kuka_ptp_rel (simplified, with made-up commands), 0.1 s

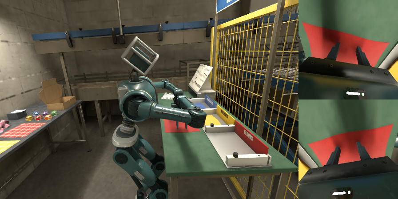R joints 80 16 -90 114 80 -91 8, 329 2 17, 0 -1 -100, -100 1 0, 51. L joints 79 53 -89 131 80 -89 -13, 329 179 17, -1 1 -100, 100 -1 -1, 51. Torso joints 358. Base. Camera 155 -997 559, -5 95 -30, 100 3 -7

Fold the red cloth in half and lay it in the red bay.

R: PTP_REL {A1 -0.07, A2 -0.06, A3 -0.07, A4 -0.17, A5 -0.10, A6 0.07, A7 -0.09}
L: PTP_REL {A1 -0.07, A2 0.05, A3 -0.06, A4 0.08, A5 -0.11, A6 0.06, A7 0.03}
